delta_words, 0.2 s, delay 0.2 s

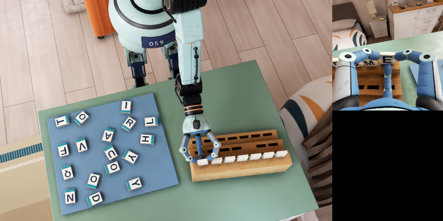R 113 1172 346, 16 32 -93, -82 57 6, 29, tips 0 -26 133, 21 13 133, -14 8 129. Base. Camera 1291, 0 91 41, 100 0 0

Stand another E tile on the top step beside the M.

R right 2 down 6 away 7 tipaway 5 tipleft 4 close 15t500505498i495494496m500500500 B500500500
